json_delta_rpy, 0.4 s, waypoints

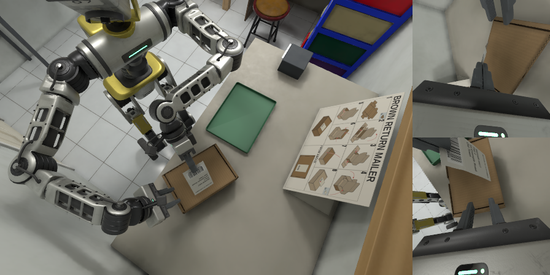R 534 -221 995, 13 60 -79, 98 -20 1, 32. L 519 -117 1049, 70 -13 -71, -70 13 -71, 0. Base. Camera 646 -188 1702, -25 25 -94, 68 74 1

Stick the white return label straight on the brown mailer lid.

{"right": {"position": {"x": 0.9, "y": -0.2, "z": -1.0}, "rotation": {"roll": -0.2, "pitch": 0.0, "yaw": 0.0}}, "left": {"position": {"x": 3.1, "y": -5.5, "z": 0.0}, "rotation": {"roll": -0.2, "pitch": 0.0, "yaw": -0.4}}, "base": {"forward": -0.5, "left": 0.0, "turn_left": 0.0}}
